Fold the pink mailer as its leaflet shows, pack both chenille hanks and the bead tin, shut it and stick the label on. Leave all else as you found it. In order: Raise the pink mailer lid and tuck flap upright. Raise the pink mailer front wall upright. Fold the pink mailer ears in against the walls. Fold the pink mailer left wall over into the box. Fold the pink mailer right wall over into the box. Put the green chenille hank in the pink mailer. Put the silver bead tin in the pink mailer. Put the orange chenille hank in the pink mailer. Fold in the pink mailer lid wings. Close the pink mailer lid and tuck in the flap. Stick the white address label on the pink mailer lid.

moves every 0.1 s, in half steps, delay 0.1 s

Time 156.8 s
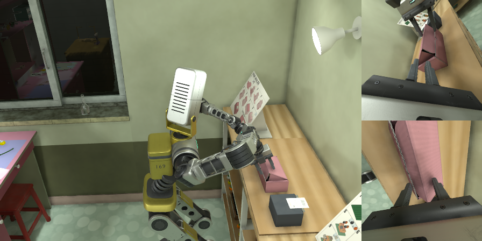C530 R597761567540592501591460502052e552689502 L594756612545520413457590499017e523746713

R482512500499500538500
R482516500499500538506 L502502499
R482516500499500538500
R487516501500500537500
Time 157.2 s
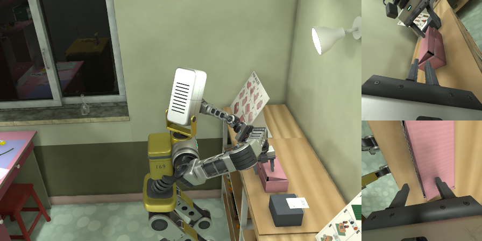C530 R594763567514599500599486502068e555692503 L593756612545520413457590499017e521746714

R493518501501498523500
R496520498499500508500
R497514500
R499504498
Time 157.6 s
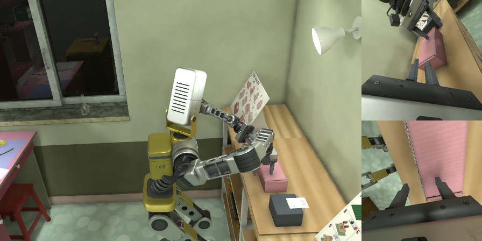C530 R592766567500600500600500502068e559696504 L593756612545520413457590499017e521746714

R500476500
R499448498
R502438496e482478497
R501446486e481480490
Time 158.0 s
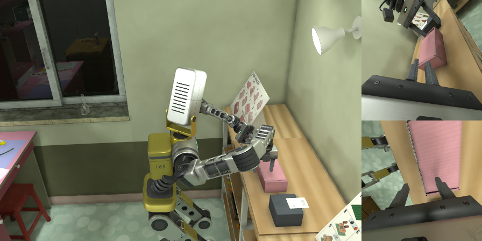C530 R592760567500600500600500502067e558695504 L593756612545520413457590499017e521746714

R504454456e475492469
R508458424e467502447
R509464404e460510436
R509470401e462514438
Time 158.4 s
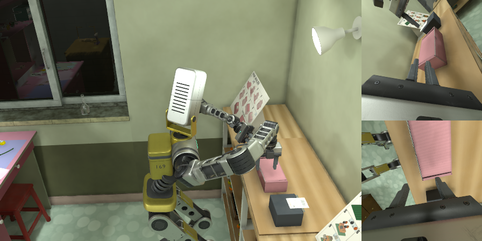C530 R593750555500600500600500502067e553693498 L593756612545520413457590499017e521746714

R508472403e461516444
R508472406e463516452
R507476422
R505482445
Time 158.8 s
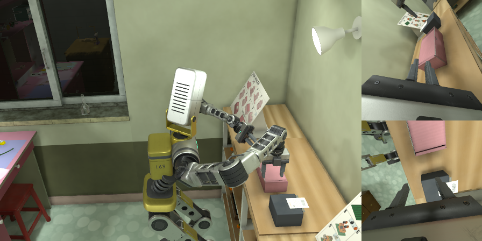C530 R595744535500600500600500502067e544696485 L593756612545520413457590499017e521746714

R503492470
hold
hold
hold
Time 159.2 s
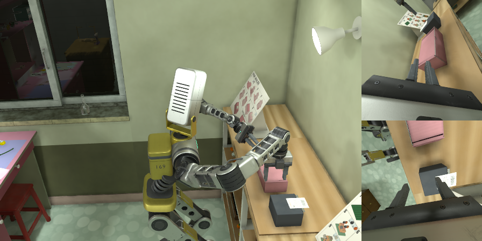C530 R595742529500600500600500502067e542698482 L593756612545520413457590499017e521746714

hold
hold
L503500503
hold
hold
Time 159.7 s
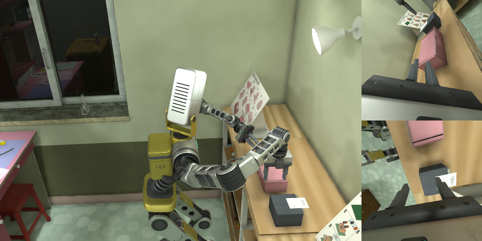C530 R595742529500600500600500502067e542698482 L594756613545520413457590499017e521746714

hold
R508500503499508496497
R517502507494518490491
R525504510490530482500
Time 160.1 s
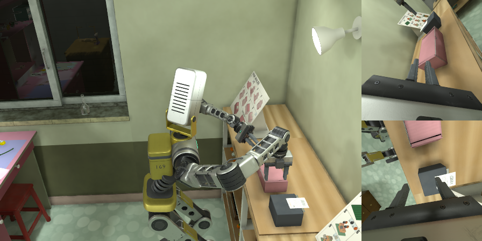C530 R597742530502600499600498498059e542697482 L594756613545520413457590499017e521747714

R532506512489540478493
R536506511487544476500
R537506512486544475494e510470536
R535504512486544475500
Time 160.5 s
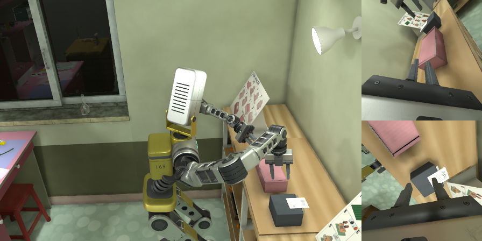C530 R603743532516598487594481470045e544694487 L594756613545520413457590499017e521747714

R533504511486544475494
R533504511487544476500e526486541
R533504511487544476494e530490546
R533506511486544475500e534500545
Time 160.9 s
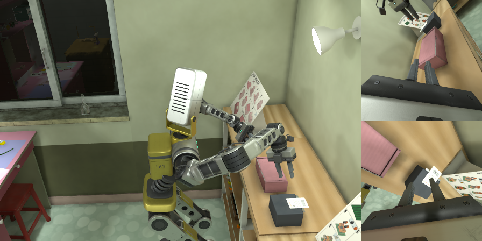C530 R610744534525593472577463448039e548689496 L594756613545520413457590499017e521746714

R531508508486544475494e534506548
R531510505487542476500
R530512503487542476496 L500500500
R527516498486544475500
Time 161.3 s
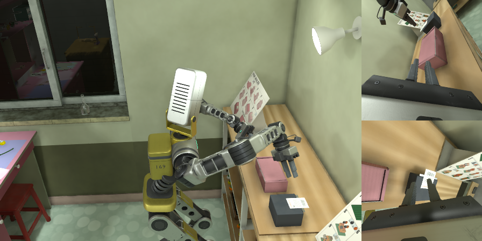C530 R618746536529583452545444431023e555689507 L594756613545520413457590499017e521747714

R523520490486544475500
R515522481487544476500
R509524476486540478500
R509532474491526487500
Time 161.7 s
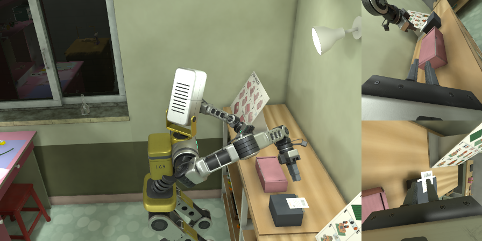C530 R622750533525572435510431428023e560691517 L594756613545520413457590499017e521747714

R510536472
R506524479
hold
hold
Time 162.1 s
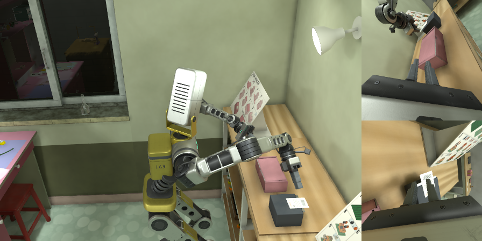C530 R623756529522569431502429429023e563694518 L594756613545520413457590499017e521747714

hold
R505510490e505510488
R508522482500498500500e509522476
R510530475e510530472
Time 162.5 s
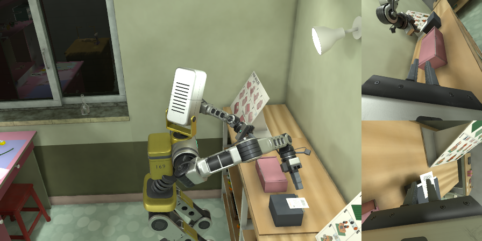C530 R624757528522569431502429429023e564695517 L594756613545520413457590499017e521747714

R510528472e507526475
R509524474e504518480
R507520475e503518479
R506506479e500516479
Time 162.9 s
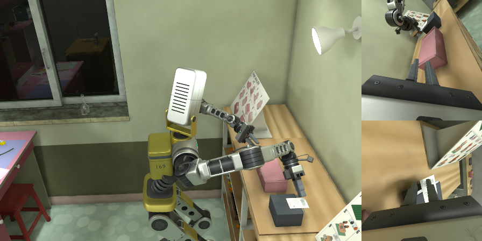C530 R626763522523569432503429429023e565700512 L594756613545520413457590499017e521746714

R502492485e496508480
R501490492
hold
hold
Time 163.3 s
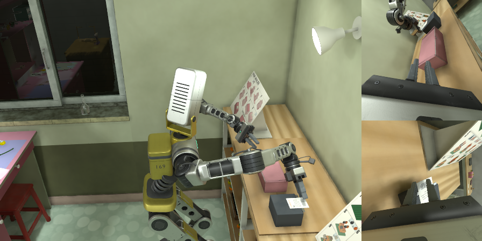C530 R626762519523569432503429429024e565702508 L594756613545520413457590499017e521747714

R499500498500500500476
hold
hold
L502500499
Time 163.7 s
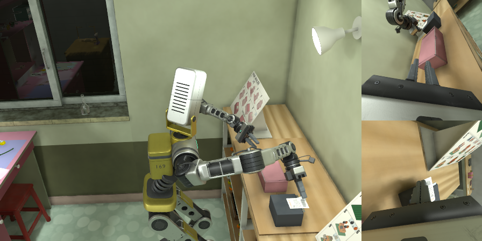C530 R627762520524569432503429429000e565702509 L594756613545520413457590499017e521747714

R497502500500502500500
R495494504
R492480512
R490462522
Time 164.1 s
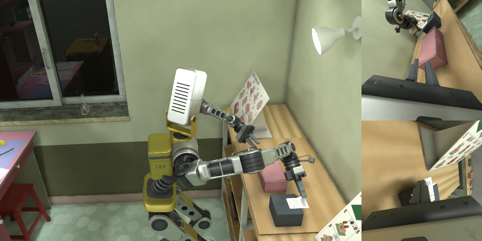C530 R627761520524569431503429430000e565702509 L594756613545520413456590499017e521747714

R488446532
R488432535
R490440528
R495470515
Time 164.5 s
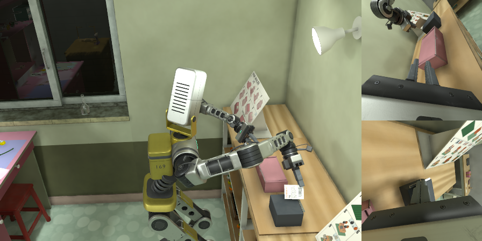C530 R624750525523569432502429429000e563697512 L594756613545520413457590499017e521747714

R500494503
hold
hold
R487494501501496504500
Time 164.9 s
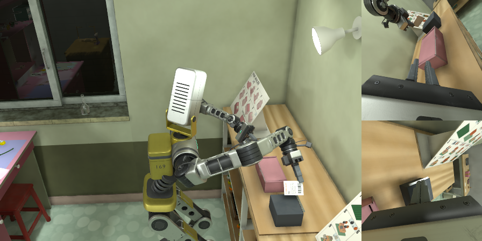C530 R624746527523569432502429429000e563696513 L594756613545520413457590499017e521747714

R476488500505490512500
R473486502510478523500
R473490505513466533500
R474492507517460538500
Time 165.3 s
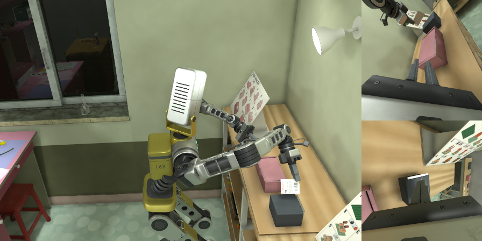C530 R619744528522575438519434427000e560694509 L594756613545520413457590499017e521747714

R474490510517458538500
R476492515518456535500
R477494520518454532500
R479496524519452528500
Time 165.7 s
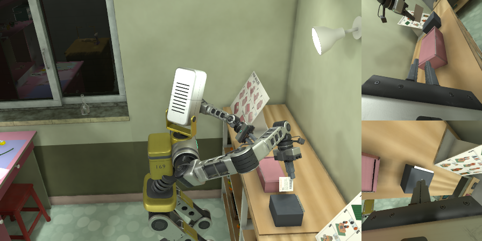C530 R613742530517587455558454433000e557694502 L594756613545520413457590499017e521747714

R480498526521452527500
R481498527520452525500
R483500529521450524500e495508486
R482500531523448520500
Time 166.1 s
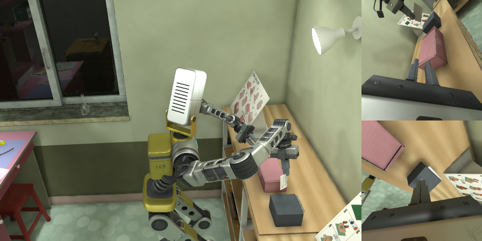C530 R609742536512596474586477454000e555697497 L594756613545520413457590499017e521747714

R485498532523448517500
R486500533523448514500
R486502533523448511500
R486502533524448509500
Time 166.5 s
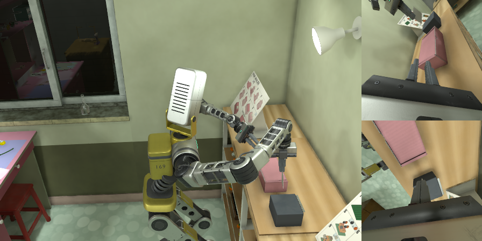C530 R606742543506600495599493489000e555700494 L594756613545520413457590499017e521747714

R488500532525448507500
R489500533528448505500
R489500533528448502500 L502500499501500502500
R486502533527448498500 L503498492505498509500
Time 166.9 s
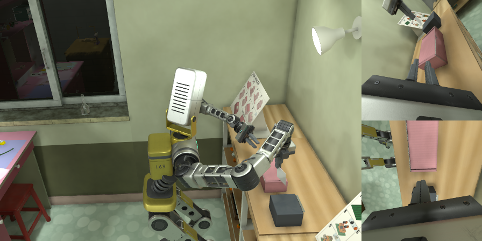C530 R603742550500599515596496527000e556705491 L594756613545520413456590499017e521747714

R488502532529450496500e499520487 L508494482510494515500
R489502530527452495500 L513492473514490522500
R491502529527456492500 L516490470518488527500
R489504530529456491500 L520490469522484531500e560446469
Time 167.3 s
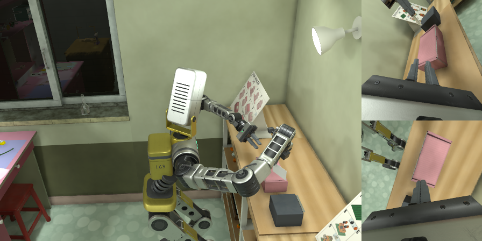C530 R601742557494594534580484558000e556710488 L596755608545533417445584504017e527740712

R488506529531454486500 L521488466522482534500e566448460
R488508529532454485500 L521486463523482536500e570446449
R490510528532454482500 L521488463523482536500
R491512526534456481500 L518488463523484536500
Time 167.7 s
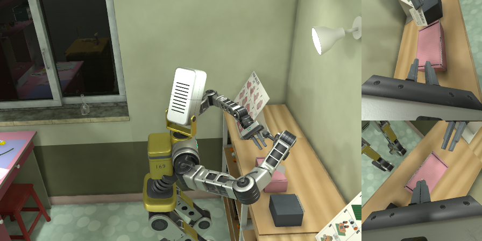C530 R598743564488585552554462575000e557717485 L600752601543558431426566509017e541729704

R491514524536458477500 L515488463522484534500
R493518519536460474500 L514488461523484533500
R495522512536462474500 L514492461525484534500
R497522508537464473500 L511498458525484534500
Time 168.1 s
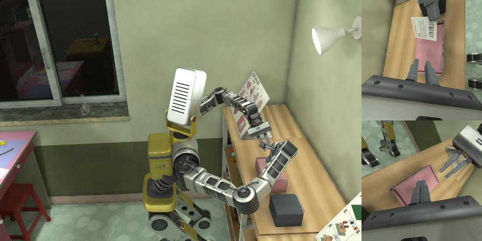C530 R597747568483571568521435573000e556726483 L604749593533578448410544509017e554718688

R500522506537466470500 L506504458523484533500
R500532503526476478500 L500510457523484533500
R498544501511490491500e495520494 L498518459523484533500
R498536501 L497518463519486528500
